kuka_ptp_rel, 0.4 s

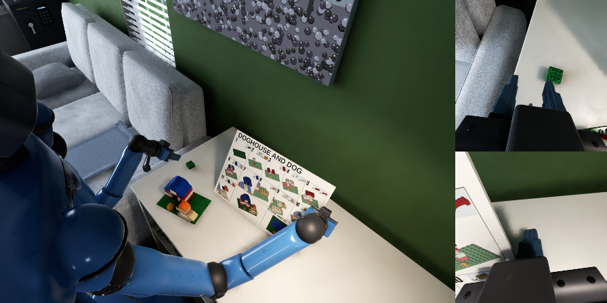R joints 23 31 94 23 -80 -25, 708 -389 135, 76 9 -65, 12 -99 0, 0. L joints 6 -4 137 0 -93 0, 492 262 76, 64 8 -77, 11 -99 -1, 41. Torso joints 498. Base. Camera 126 -548 978, 45 53 -72, 76 -65 0

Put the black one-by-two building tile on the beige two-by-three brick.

R: PTP_REL {A1 -1.84, A2 -1.35, A3 2.30, A4 -1.35, A5 -0.33, A6 1.80}
R: GRIP(1.1)
L: PTP_REL {A1 -0.09, A2 0.01, A3 0.01, A4 -0.08, A5 -0.02, A6 0.05}
